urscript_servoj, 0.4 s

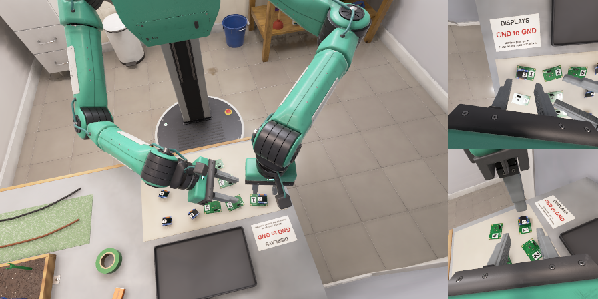R joints 46 12 -42 81 -111 63 -36, 691 68 79, 22 79 -57, 96 -26 0, 47. L joints 85 26 -89 73 -95 85 32, 717 148 97, 4 -3 -100, -26 -97 1, 40. Torso joints 614. Base. Camera 931 21 702, -51 7 -86, 21 98 -5
servoj([0.8093, 0.2068, -0.7328, 1.4194, -1.9298, 1.1004, -0.6316]) # right
rq_move(146) # right
servoj([1.4875, 0.4612, -1.5464, 1.2827, -1.6573, 1.4855, 0.5643]) # left
rq_move(162) # left
set_torso([0.614])
set_base([0.000, 0.000, 0.0000])

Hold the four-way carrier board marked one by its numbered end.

halt
